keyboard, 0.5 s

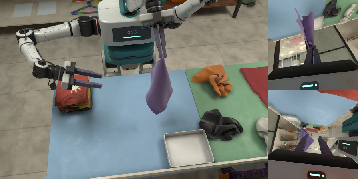R -170 900 726, 93 37 6, -7 2 100, 49. L 106 707 698, 17 65 -74, 98 -14 11, 4. Base. Camera 1115, -1 80 60, 100 1 0

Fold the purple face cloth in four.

L> z2
